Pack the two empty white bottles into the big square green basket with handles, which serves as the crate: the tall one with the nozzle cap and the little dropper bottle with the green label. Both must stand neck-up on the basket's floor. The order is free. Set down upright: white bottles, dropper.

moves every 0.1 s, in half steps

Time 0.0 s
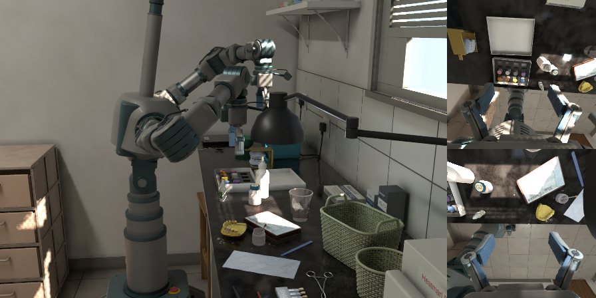C514 R506579584501600500516500401096e467555521 L532562666500600500516500401096e489522733

R498496502 L497498503
hold
R496494501
R496490501e504502499 L498498500e503498495
R496486501 Le503496495
R497482503e504494501 Le503494497
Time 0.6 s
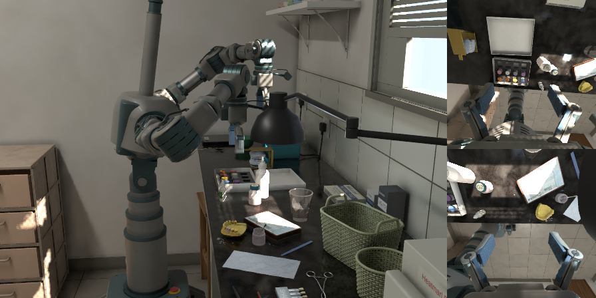C514 R506577584501600500516500401096e467555521 L532562666500600500516500401096e489521733

R497480503e504490501 L497500503e503494497
R498476502e502486502 Le504488499
R498474500e502482500 Le504488499
R496472501500500498500e500480500 Le503486497
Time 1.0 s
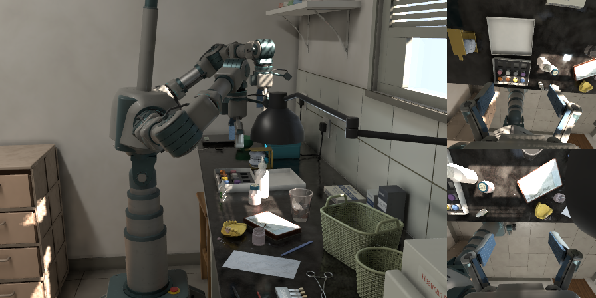C514 R506573584501600500516500401096e468552521 L532562666500600500516500401096e489518734

R496470501e500478500 Le503486497
R498466502e502472502 Le503482497
R498462502e502470502 Le504480499
R497460503e502468502 Le504480499
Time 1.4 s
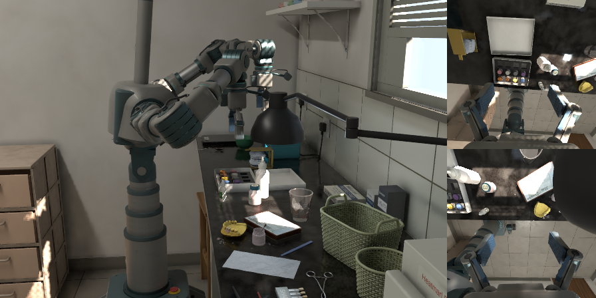C514 R506566584501600500516500401096e468546522 L532563666499600500516500401096e490514734

R497460503e500466502 Le503480497
R498458500e502466502 Le503480497
R498456500e502464502 L498498502e505478497
R497454503e502460502 Le506476499
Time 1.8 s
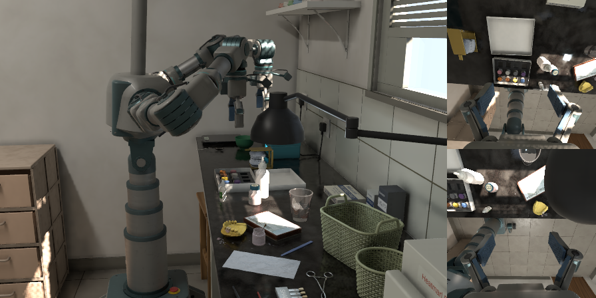C514 R506558584501600500516500401096e468538522 L532563666499600500516500401096e490508735

R497452503e502458502 Le505476497
R497452503e503460503 Le505478497
R498452502e505464503 Le505480497
R498450502e507464503 Le505480497
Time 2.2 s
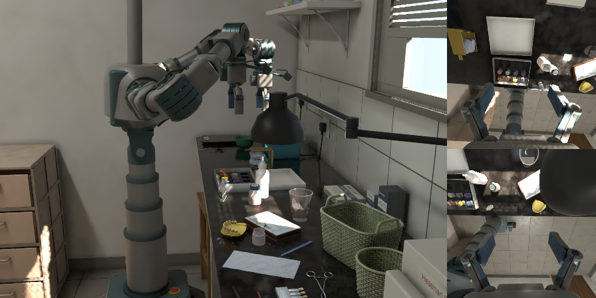C514 R506548584501600500516500401096e469529522 L532563666499600500516500401096e491503735

R498454500e505464503 Le507480496
R496452501e504462501 Le507476496
R497452503e505460503 L496496501e507476494
R497454503e505460503 Le507476494
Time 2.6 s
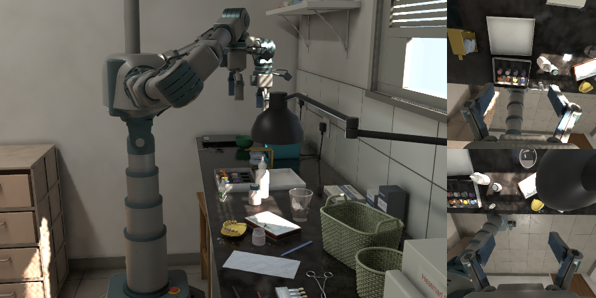C514 R506538584501600500516500401096e470521523 L532563666500600500516500401096e492497735

R498454502e504462501 Le507478496
R498454502e502460502 Le507478496
R498454502e500456502 Le507478494
R497456503e500458500 Le507478494
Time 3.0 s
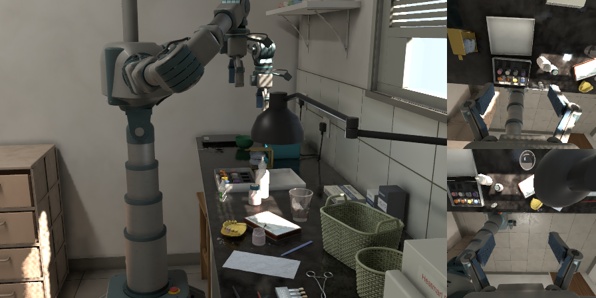C514 R506529584501600500516500401096e470512523 L532563666499600500516500401096e493492734

R497456503e500458500 Le507480494
R497458503e500460500 Le507480494
R496460501e500462500 L496496501e507482494
R496464501e498462498 Le507480494
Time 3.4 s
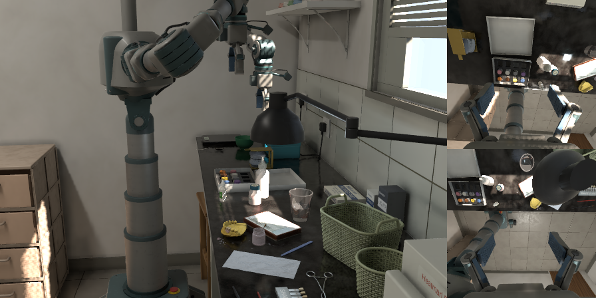C514 R506520584501600500516500401096e470503523 L532563666500600500516500401096e494487734

R498466502e498464498 Le507482494
R497470503e500470500 Le505486495
R497470503498500500500e502474502 Le505490495
R497472503e502478502 Le505492495
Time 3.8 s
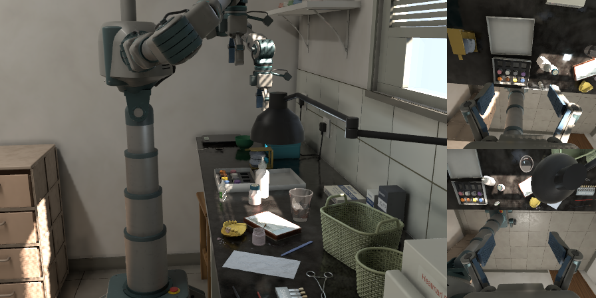C514 R506515584501600500516500401096e469496523 L532563666500600500516500401096e495483733

R498476502e500480500
R497480503e498486500 L498494502e503494495
R496482501e500490500 Le503494495
R496484501e500490500
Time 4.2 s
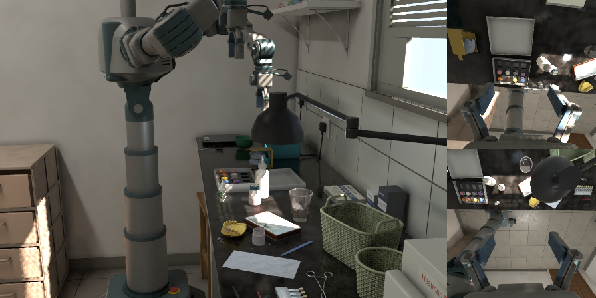C514 R506510584501600500516499401096e469493523 L532563666500600500516500401096e496482733

R497490503
L497498503498500500500
L497496503
hold
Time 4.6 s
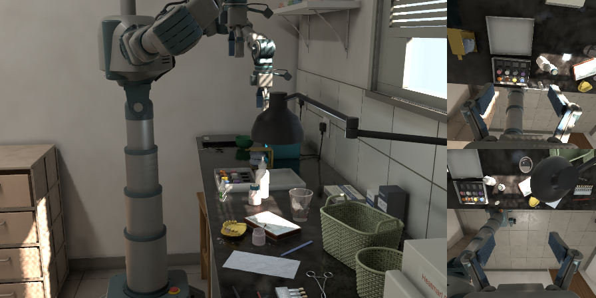C514 R506510584501600499516499401096e469492523 L532563666499600500516500401096e496481733

hold
L483506487500504500460
L467520472500506500460
L454532457500508500460
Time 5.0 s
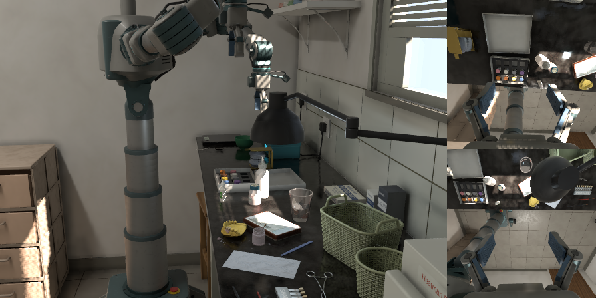C514 R506510584501600499516499401096e469492523 L529565663499600500514500401087e497482731

L444538449500510498467
L436542442500512498500
L434546438500514500500e511520434
L433548435500514500500
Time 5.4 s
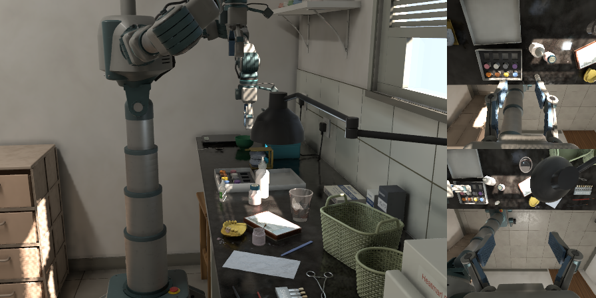C514 R506509584501600499516499401096e469492523 L516575650500600500505500400054e499486721

L430550433500514500500
L431550435500514500500
L434552438498514498500
L442564447498514498500e498560443
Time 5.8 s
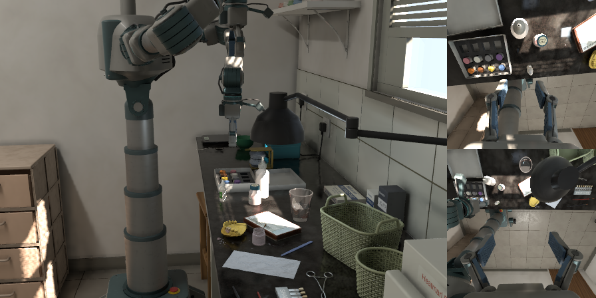C514 R506510584501600499516499401096e469492523 L502587635500600501495501400054e500493705

Re500502500 L452574455498514500500e498596460
L469574470498512500500e496610482
R499494504 L485568485498508498500e491600494
L489562498e491574494
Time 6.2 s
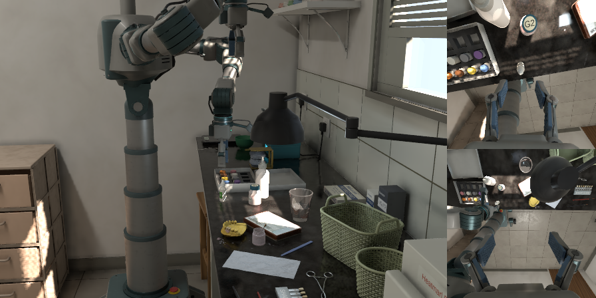C514 R506510584501600500516499401096e470491523 L495603628500600500486500401054e499513700

L495542503e492542493
L497520503
hold
hold
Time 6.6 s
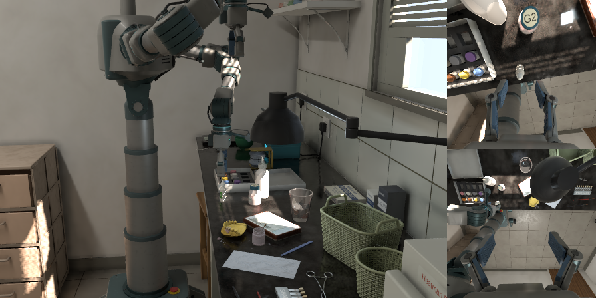C514 R506509584501600499516499401096e470492523 L495609628500600500486500401054e498519700

hold
hold
hold
L497494503
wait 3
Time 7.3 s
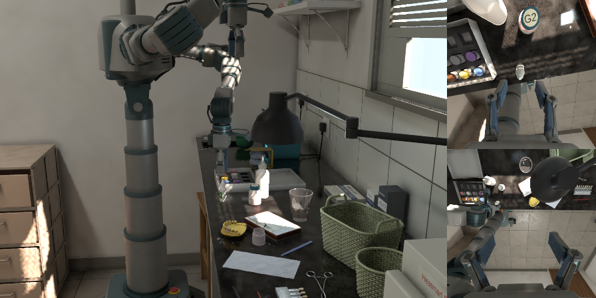C514 R506509584501600499516499401096e470492523 L495609628500600500486500401054e498518700

L498514502e494528501
L499534504e489552504
L497550505
L497556505e482554494
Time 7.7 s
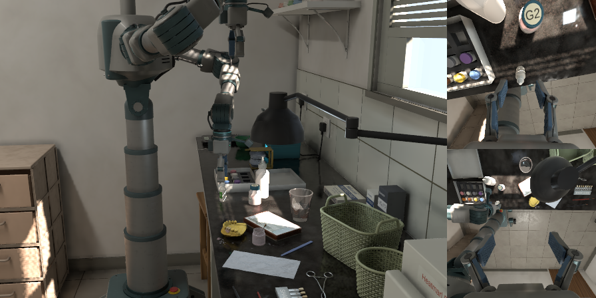C514 R506509584501600499516499401096e470492523 L495616628500600500486500401054e496526701

L497554503500500500500e479560496
L498548502e480550494
L498536502
L498524502
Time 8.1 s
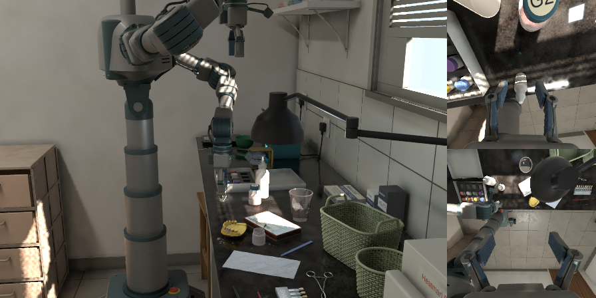C514 R506509584501600499516499401096e470492523 L495627629500600500485500401054e492536700

L498512502
hold
hold
L496496501500500500466
hold
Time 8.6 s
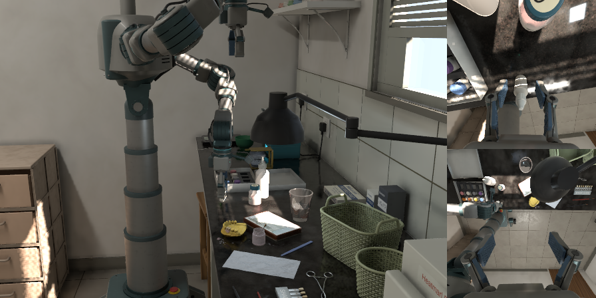C514 R506509584501600500516499401096e470492523 L495629629500600500485500401054e492537700

hold
hold
hold
hold
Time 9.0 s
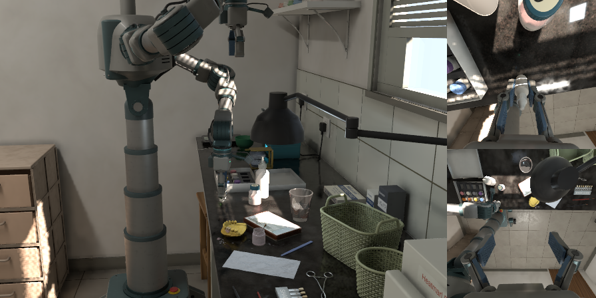C514 R506509584501600499516499401096e470492523 L495629629500600500485500401023e492537700

L498494502
L498474502500500500495
L498450502
L498428502
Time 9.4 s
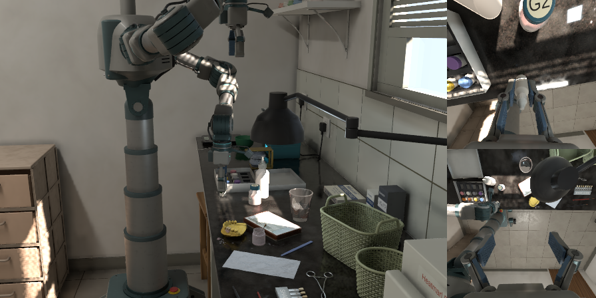C514 R506509584501600500516499401096e470492523 L495622629500600500485500401023e493534701

L499414504500502500500
L500402508500506500500
L503396514502510500500
L509398525502510500500
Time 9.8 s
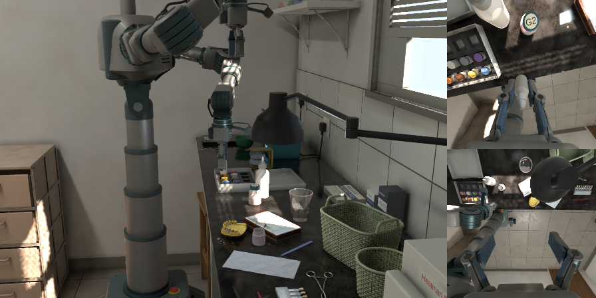C514 R506509584501600500516499401096e470492523 L495604630500600500482500402023e498522705

L516402537500512500500
L529418557500512502500
L539436576502512502500
L543460587502510500500
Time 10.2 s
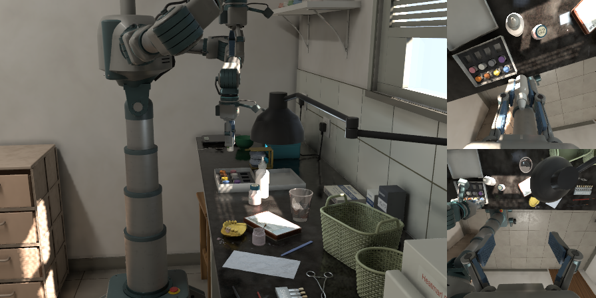C514 R506509584501600500516499401096e470492523 L503585643500600500472500404023e500510718

L546480592500510500500
L549490596500512500500
L550494598502512500500
L547496596502512500500
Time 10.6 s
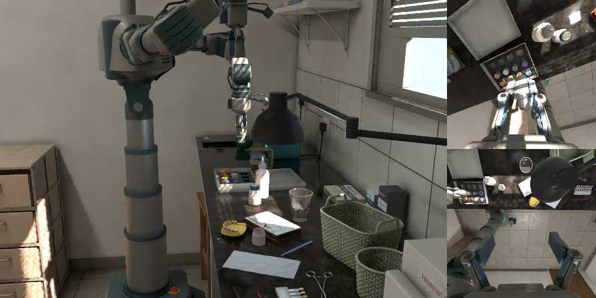C514 R506509584501600500516499401096e470492523 L513584664500600500464500407023e498506737

L549494594502510500500
L549494594500510500500
L549494594500512500500
L551494595502512500500
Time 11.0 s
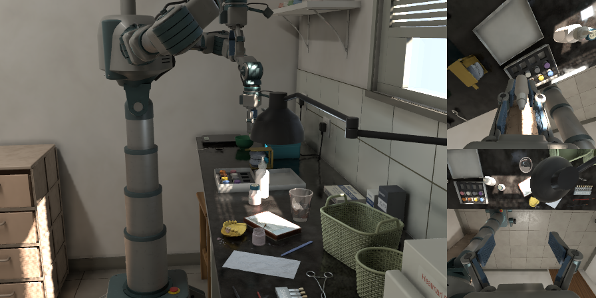C514 R506509584501600500516499401096e469492523 L524583684500600500456500410023e492505752

L548494592502510500500
L545494587500510500500
L541494579500510498500
L535496568502508498500
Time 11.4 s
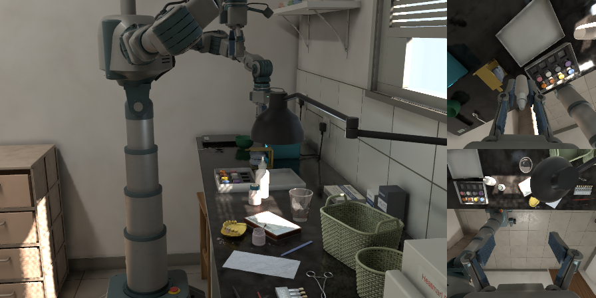C514 R506509584501600500516499401096e469492523 L534582702500600500450500414023e487504762

L523496552502506500500
L512496528
hold
hold
